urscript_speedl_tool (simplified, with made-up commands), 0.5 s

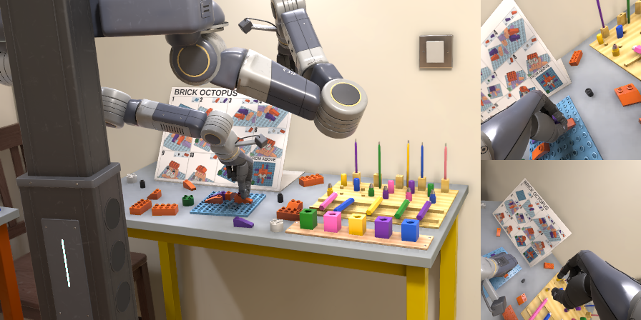R 98 288 1612, 0 100 0, 11 0 99, 9, tips 15 30 124, 15 64 126, 6 43 74, -10 40 66, -22 40 59. L -27 566 1666, 1 100 1, -34 1 -94, 0, tips 13 -40 124, 18 -49 125, 6 -44 69, -10 -41 61, -21 -40 55. Base. Camera 600, -2 27 96, 100 7 0

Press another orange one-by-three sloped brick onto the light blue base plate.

right: speedl(in_tool([0.000, 0.001, 0.000, 0.00, 0.00, 0.00]), a=5)
right: rq_move(233)
right: set_thumb([0.000, 0.000, 0.000])
right: set_index([0.000, 0.000, 0.000])
right: set_middle([0.000, 0.000, 0.000])
right: set_ring([0.000, 0.000, 0.000])
right: set_little([0.000, 0.000, 0.000])
left: speedl(in_tool([0.000, -0.002, -0.017, 0.00, 0.00, 0.00]), a=5)
left: rq_move(255)
left: set_thumb([0.001, -0.011, -0.006])
left: set_index([0.003, 0.013, -0.008])
left: set_middle([0.000, 0.000, -0.002])
left: set_ring([0.000, -0.002, -0.003])
left: set_little([0.000, 0.000, 0.000])
set_base([0.000, 0.000, 0.000])
